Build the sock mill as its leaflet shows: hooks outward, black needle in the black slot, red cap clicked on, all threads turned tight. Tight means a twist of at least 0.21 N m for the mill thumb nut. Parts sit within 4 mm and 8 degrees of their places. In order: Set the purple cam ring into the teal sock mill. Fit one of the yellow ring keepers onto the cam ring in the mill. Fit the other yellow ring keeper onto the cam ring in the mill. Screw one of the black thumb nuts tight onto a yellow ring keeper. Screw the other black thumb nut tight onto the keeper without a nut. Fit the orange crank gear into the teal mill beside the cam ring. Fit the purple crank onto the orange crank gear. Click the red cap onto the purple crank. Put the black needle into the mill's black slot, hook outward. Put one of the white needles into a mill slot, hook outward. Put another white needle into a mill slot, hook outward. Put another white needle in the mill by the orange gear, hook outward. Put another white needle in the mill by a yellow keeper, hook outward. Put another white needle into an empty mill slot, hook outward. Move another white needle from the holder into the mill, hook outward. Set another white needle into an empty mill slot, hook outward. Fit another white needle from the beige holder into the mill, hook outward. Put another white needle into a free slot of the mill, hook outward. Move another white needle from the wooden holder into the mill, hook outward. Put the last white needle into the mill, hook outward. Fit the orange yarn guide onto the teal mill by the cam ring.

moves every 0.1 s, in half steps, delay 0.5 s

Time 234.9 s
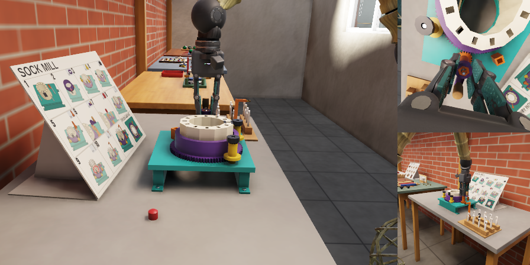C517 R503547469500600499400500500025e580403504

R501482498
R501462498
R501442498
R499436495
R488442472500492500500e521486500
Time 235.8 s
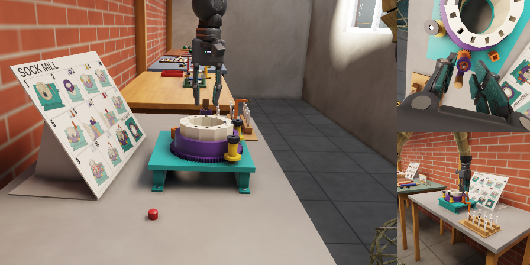C517 R503536468500600499400500500035e586399505

R458522388500468500500e438538447
R459530389500468500500e438544444
R459534389499468502503e438548444
R461540395497470501500
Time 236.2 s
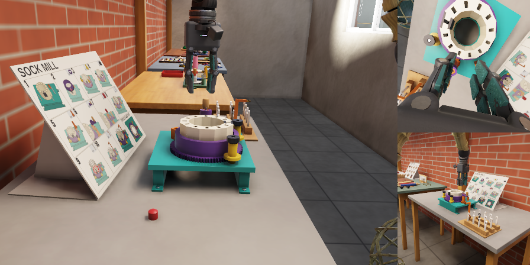C517 R497530452500600499402500483040e581401499

R462546398497470501500
R462554400499470502500
R463560403499472502500e442566440
R466568410499474502500e442574444
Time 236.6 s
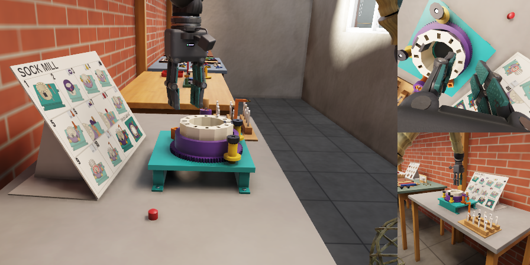C517 R488535428500600500408500460043e568410487

R469578420499476502500e447576444
R477580439499482502500e456568452
R484574456499488502500
R490560478499492502500
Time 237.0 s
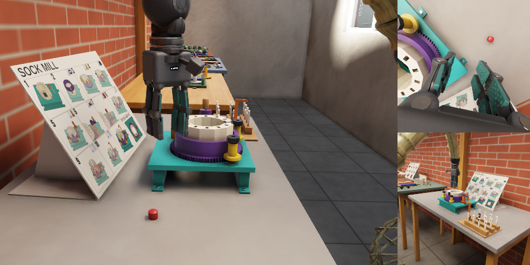C517 R480546406501600500419500441043e555423473

R496546491
R499524497
hold
hold
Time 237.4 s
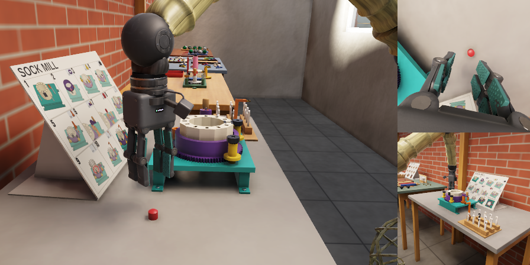C517 R475562392501600500428500430043e546438463

R499500502
hold
R500500500
R502500501
